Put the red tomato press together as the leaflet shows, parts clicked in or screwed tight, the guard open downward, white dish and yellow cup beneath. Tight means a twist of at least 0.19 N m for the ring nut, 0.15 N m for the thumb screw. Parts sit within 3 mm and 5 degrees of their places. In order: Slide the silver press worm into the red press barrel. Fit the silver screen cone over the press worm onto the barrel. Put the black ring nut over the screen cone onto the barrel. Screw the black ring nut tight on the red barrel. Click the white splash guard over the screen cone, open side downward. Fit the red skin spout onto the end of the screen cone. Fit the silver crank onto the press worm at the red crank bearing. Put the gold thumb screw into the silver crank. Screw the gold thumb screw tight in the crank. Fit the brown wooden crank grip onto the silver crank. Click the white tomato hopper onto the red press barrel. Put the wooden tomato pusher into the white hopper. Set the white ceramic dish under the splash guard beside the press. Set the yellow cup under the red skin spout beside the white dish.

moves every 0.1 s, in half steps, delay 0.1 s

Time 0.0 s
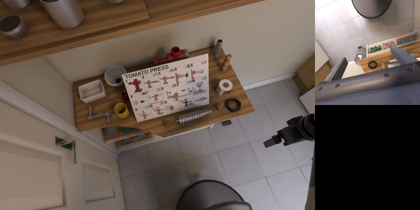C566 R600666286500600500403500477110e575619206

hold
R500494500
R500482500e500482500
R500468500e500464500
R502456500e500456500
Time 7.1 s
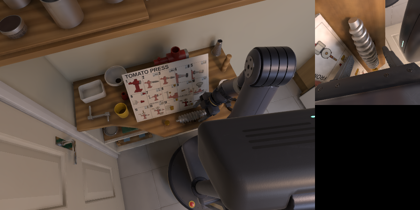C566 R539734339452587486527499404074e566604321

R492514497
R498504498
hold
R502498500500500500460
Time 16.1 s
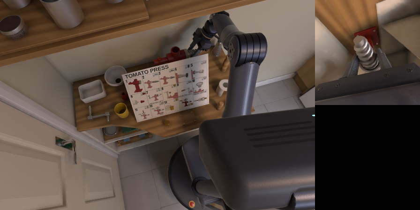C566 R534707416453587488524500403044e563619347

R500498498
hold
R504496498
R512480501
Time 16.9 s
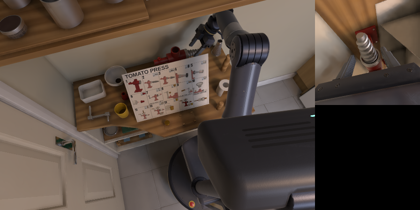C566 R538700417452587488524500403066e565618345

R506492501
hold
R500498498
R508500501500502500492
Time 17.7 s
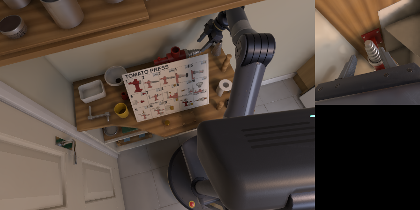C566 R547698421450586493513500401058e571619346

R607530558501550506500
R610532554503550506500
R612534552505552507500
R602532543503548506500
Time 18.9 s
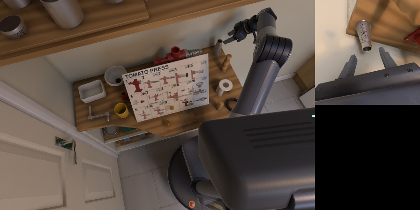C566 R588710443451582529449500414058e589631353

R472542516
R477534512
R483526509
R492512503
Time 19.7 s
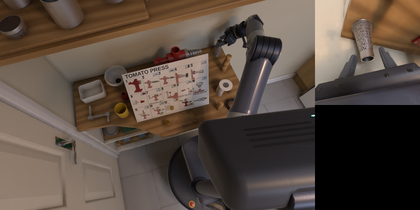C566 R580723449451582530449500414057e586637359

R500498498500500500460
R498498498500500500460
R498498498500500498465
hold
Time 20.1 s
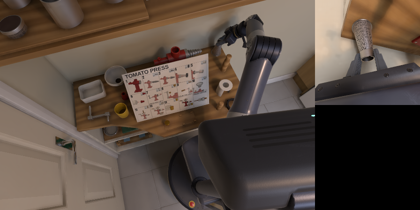C566 R580723449451582530448500414032e586637359

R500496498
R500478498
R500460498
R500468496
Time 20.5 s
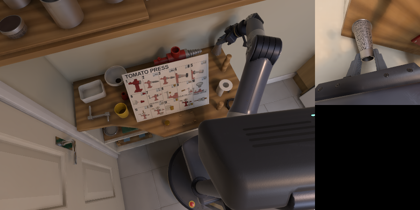C566 R580720449452582530449501414032e586636358

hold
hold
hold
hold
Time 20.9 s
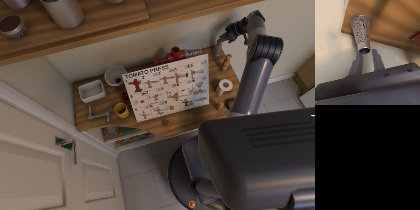C566 R580717449452582530448501414021e586634357

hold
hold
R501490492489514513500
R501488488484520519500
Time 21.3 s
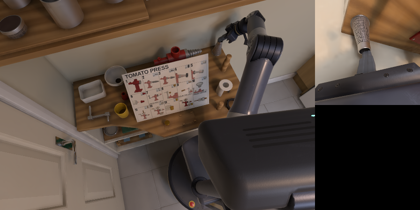C566 R580717449452582530449501414000e586634357

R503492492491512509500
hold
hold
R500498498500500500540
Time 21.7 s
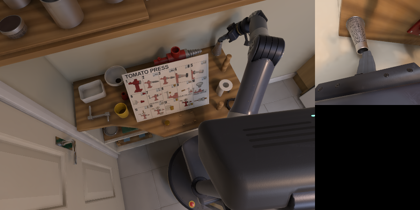C566 R581716447448581528441490420000e587634357

R500498498500500500540
R500498498500500500540
R500498498500500500540
R500498498500500500540
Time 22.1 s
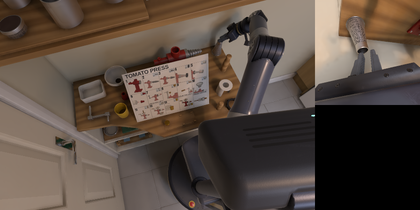C566 R581716447448581528441490420022e587634357

hold
hold
hold
hold
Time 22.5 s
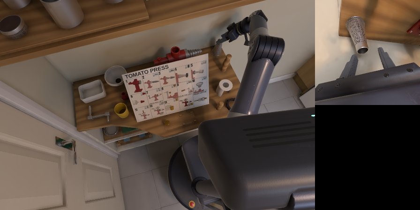C566 R581716447448581528441490420057e587634357

hold
R500500498
R500510500504496496500
R502524504509490493500
R503530506511486491500
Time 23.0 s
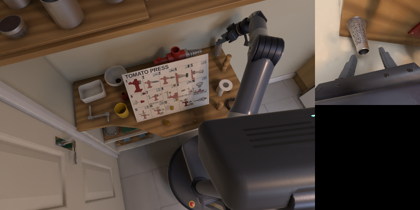C566 R581718448449581529443493418057e587635357

R503526508511488491500
R502516504507492495500
hold
hold
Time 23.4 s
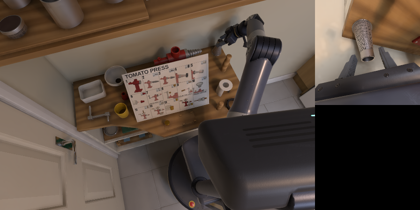C566 R581723449450582529449500414057e587637359

R500496498500500500460
R500498498500500500460
R500498498500500500460
R500498498500500500460
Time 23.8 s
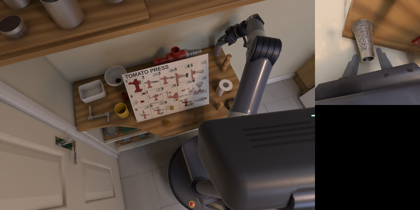C566 R581723449450582529449500414046e587638360

R500498498500500500463
hold
R498496498
R498478498
R500460498
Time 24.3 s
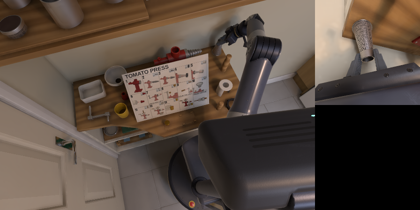C566 R581723449450582529449500414032e587638360

R500468498
R500488498
hold
hold
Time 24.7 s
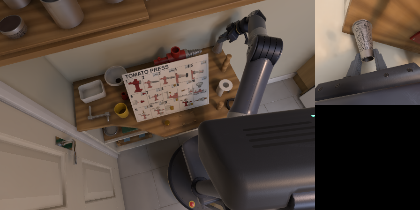C566 R581717449450582529449500414032e587636358

R499490488489516511500
R498482478474530524500
R496480476469534527500
R496484478467534527500
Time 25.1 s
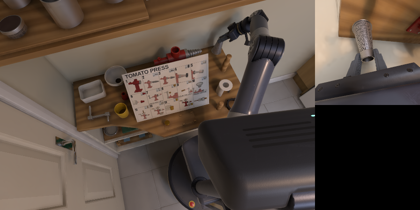C566 R581715447446580526438483423032e587635357

R496484478467534527500
R498484478467534527500
R498484478467532527500
R496486480465532527500
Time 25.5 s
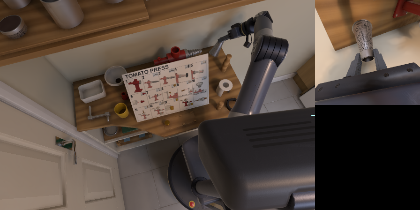C566 R580712442436574523428453450032e590635356

R496488480465532529500
R498486480465530527500
R498486480463530527500
R496486480463530527500
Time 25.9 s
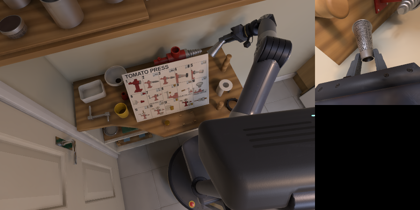C566 R580710439428566521431431479032e592635356

R496488480463528527500
R498488482463528527500
R496488482461528527500
R494488481461526527500
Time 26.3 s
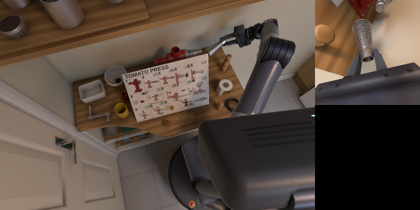C566 R579707435420556520446417516032e595635355

R492490479461526527500
R488492477459524526500
R484494474458522524500
R480498474458520522500
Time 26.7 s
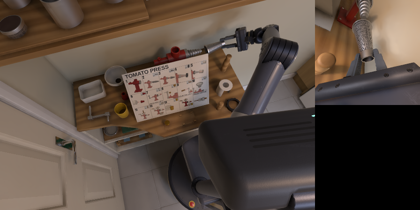C566 R577705431414546521469419550032e596634353

R487498483475510514500
hold
R500498498500500500500
hold
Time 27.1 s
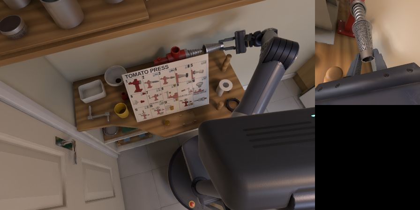C566 R575705427411541520482429568032e596633353

R494498497
R475500492
R453498486
R443498483
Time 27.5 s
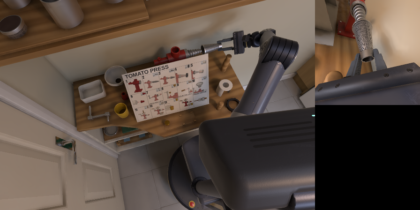C566 R573705427411541520482429568032e595632352

R443498483
R445500485
R445498485
R451498486
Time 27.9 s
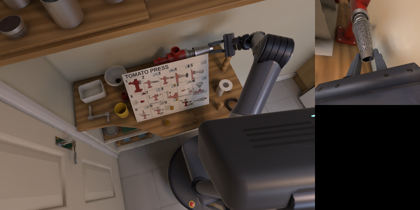C566 R559706423411541521482429568032e588627351

R457498486
R467500489
R474500494
R472500494500500502500
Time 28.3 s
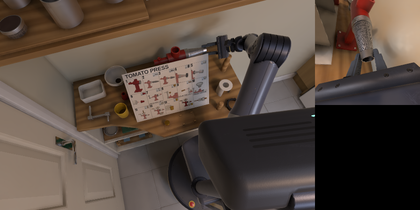C566 R551706421411541521483429568032e584624349

R466500493
R467500491
hold
hold
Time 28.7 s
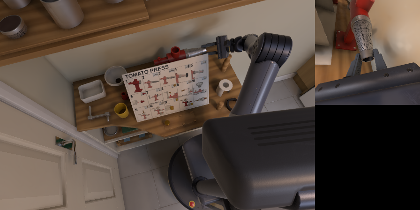C566 R551706422412542522483428568032e583623349

R479500492
R486498495
R496498496
R502496496
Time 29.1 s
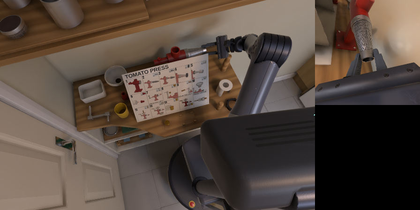C566 R551706422412542522483428568032e583624349

R502496496
hold
hold
R498496496
R496496496500498500517
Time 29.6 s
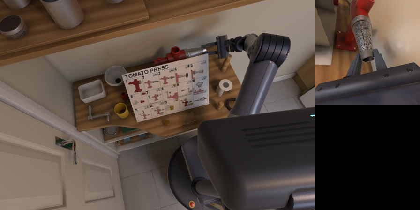C566 R551706422411541521483429568032e584624349

R496496496
hold
hold
R504498496
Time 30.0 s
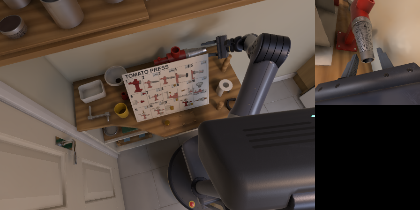C566 R551705421411541521483429568049e584624349

R529486491
R553474487
R541480490
hold
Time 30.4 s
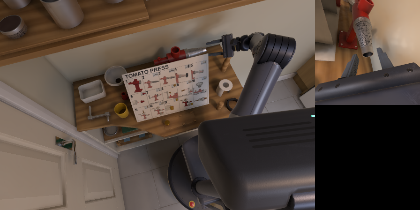C566 R558702420411541521483428568049e586623347

hold
hold
hold
R530508453482510494540
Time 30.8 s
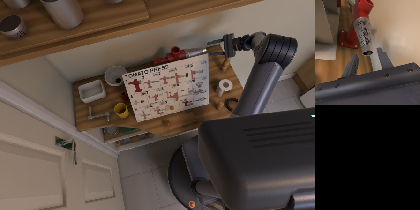C566 R558702419411541521482429568049e587623347

R561518407467518489540
R572520388463522487540
R568526392461522488540
R568532390461524488538
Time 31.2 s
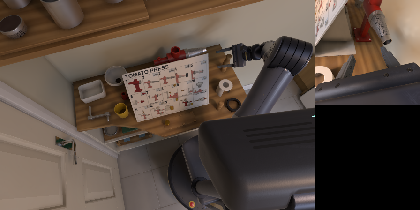C566 R571706401418553521488447584071e590616337

R566536392463526487500
R564540393463526487500
R564546393465526489500
R562552393465528487500
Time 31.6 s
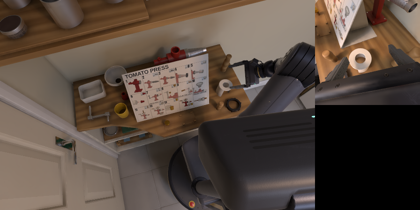C566 R585714377427565521503473596105e594611325

R560554397467528487500
R558558395467528487500
R553556402471526487500
R534536439481516490500
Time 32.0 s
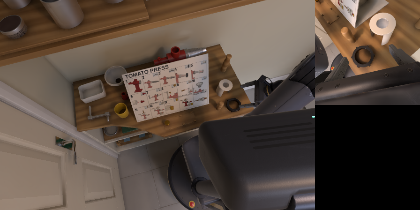C566 R598726355437576518523495597104e600610317

hold
hold
R500500500
hold
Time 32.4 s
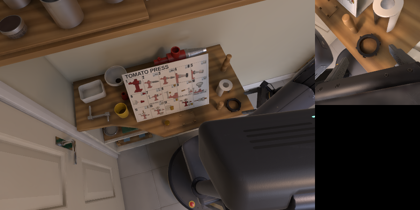C566 R601729350440579517527500596104e602610315

hold
R500502500
R500502502
hold
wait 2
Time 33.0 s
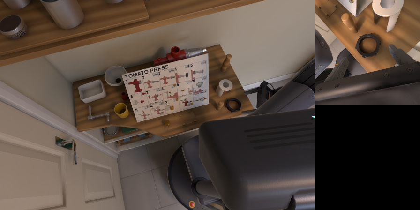C566 R601730350441579517527500596104e602610315

R484520505
R469540509
R463546511500502498500
R467542511
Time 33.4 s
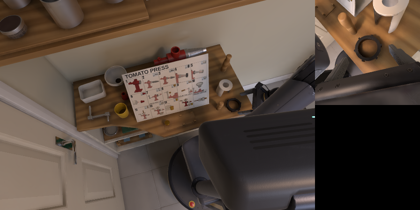C566 R598734351440579517527500596104e604612319

R473534508
R482524504
R490510501
hold
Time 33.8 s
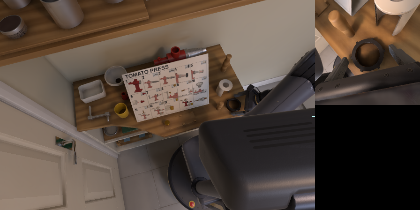C566 R592742353441579517528500596104e605616324

hold
R500500500500500500460
R500500500500500500460
R500500500500500500460
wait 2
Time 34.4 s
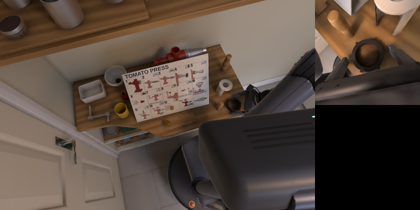C566 R592742353441579517528500596104e605616325

R498500498500500500460
R498500498500500500460
R500498500500500500460
R500496500500500500490
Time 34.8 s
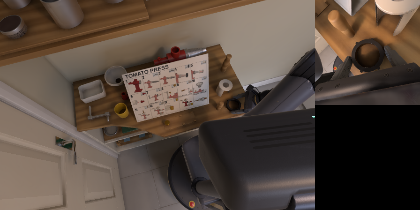C566 R592742353441579517528500596083e605616325

R500478500500500500490
R498462500500500500490
R498472500
R500490500
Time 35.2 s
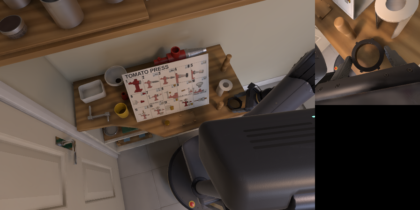C566 R592737353442579518528499596083e602613322

hold
hold
hold
hold
R517490512506486480500
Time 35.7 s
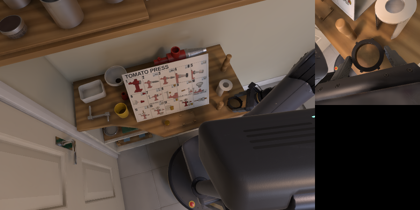C566 R592737353441579517528500596083e602612321

R534480523510472459500
R537476530512470453500
R537474533514468451500
R535472539514468453500
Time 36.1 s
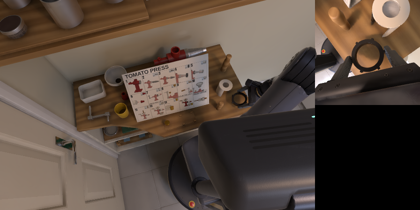C566 R599733359463592515507487599083e593607318

R532472543516470453500
R530470547518468453500
R524468548518466455500
R519466552520466456500
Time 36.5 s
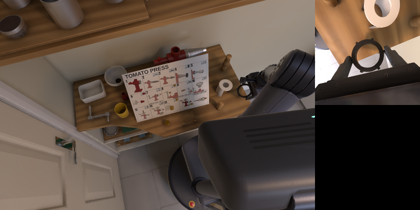C566 R606726369493597522475477594083e582603313

R517468554520466458500
R513466555522466460500
R509466557522466462500
R505470551521470468500
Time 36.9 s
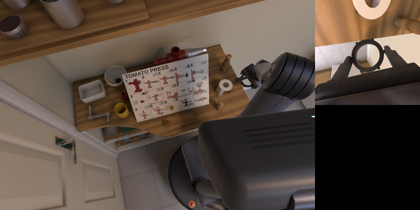C566 R609719381516591538445476580083e576601310

R504472547521472472500
R502474542518474474500
R499476538516476477500
R497482528514482483500
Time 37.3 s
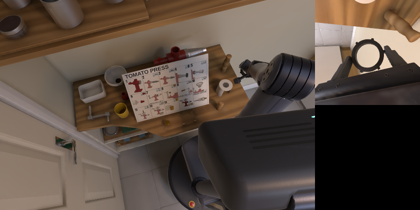C566 R609713391524580555425480563083e574600310

R498488518509488489500
R501492514507490491500
R503490514507490491500
R497490516507490493500
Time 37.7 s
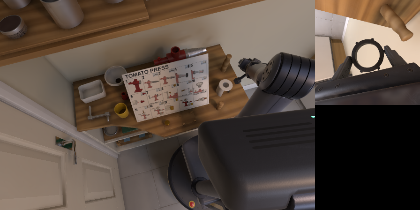C566 R609711395526574562418483554083e574601310

R494486524511482489500
R493480532515476485500
R491478535518472484500
R491476537518472482500
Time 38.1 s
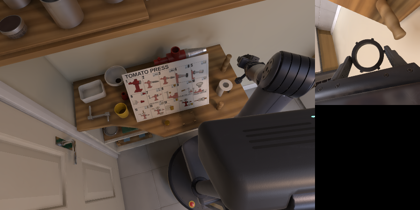C566 R608708400524567571410487542083e575601312

R488476539518468480500
R484474541520464478500
R480472544522460476500
R474472546522454474500
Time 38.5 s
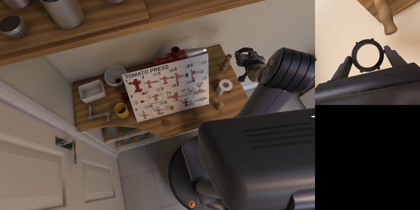C566 R605702410512551585401500514083e577602315

R468476543520452476500
R465482537520450478500
R459488528518450478500
R456492524516448477500
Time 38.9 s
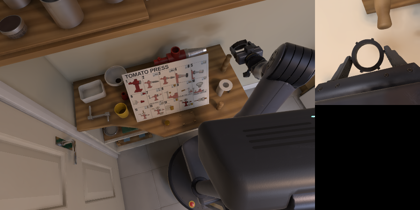C566 R597697420486537592404519478083e582606322

R452496520516448479500
R452500516514448479500
R451504510514446479500
R449506505514446481500
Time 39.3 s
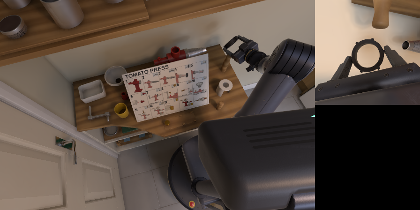C566 R586697424456532584425538446083e587610329

R449510503512446481500
R450512501512448481500
R450512499512448481500
R450512497512446479500
